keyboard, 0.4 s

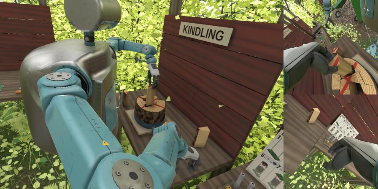R 200 509 395, 0 100 -2, 96 0 28, 39, tips 15 20 125, 21 74 126, 4 73 125. L 97 394 893, 0 100 0, -45 0 89, 24, tips 15 -25 124, 21 -65 126, 4 -63 126. Base. Camera 1487, 4 46 89, 100 -8 0

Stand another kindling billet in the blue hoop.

L> a5 w3 e1 x15
